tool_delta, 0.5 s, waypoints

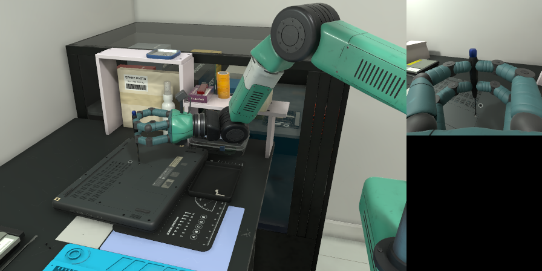R -175 366 801, -100 0 -4, -4 0 100, 5, tips 18 -11 130, 18 10 130, -18 10 130, -18 -11 130. Camera 1280, 0 44 90, 100 0 0

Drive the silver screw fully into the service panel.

R492500500492500500495t500511492i501481486m501480485r501520485
